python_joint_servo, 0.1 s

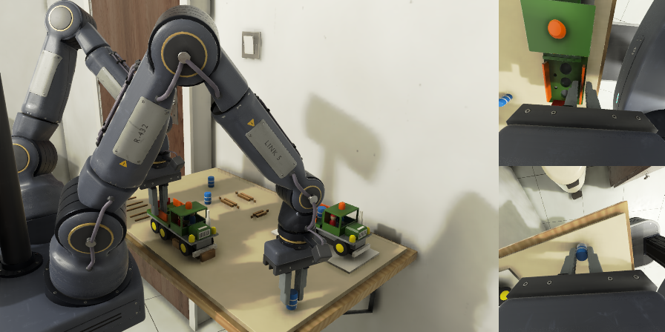R joints 25 19 -11 113 -20 39 -95, 345 -422 44, 0 1 -100, -97 26 0, 20. L joints -37 32 10 120 -27 47 -23, 294 -12 95, 1 0 -100, -100 1 -1, 14. Torso joints 433. Base. Camera -162 -840 531, 64 69 -33, 74 -67 2
right.servo_j([0.439, 0.324, -0.186, 1.964, -0.353, 0.686, -1.666])
right.gripper.move(0.020)
left.servo_j([-0.648, 0.550, 0.167, 2.090, -0.465, 0.815, -0.408])
left.gripper.move(0.014)
torso.move(0.433)
base.move(0.000, 0.000, 0.000)

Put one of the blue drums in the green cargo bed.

right.servo_j([0.366, 0.257, -0.174, 2.010, -0.379, 0.734, -1.595])
right.gripper.move(0.000)
left.servo_j([-0.613, 0.491, 0.186, 2.050, -0.432, 0.904, -0.474])
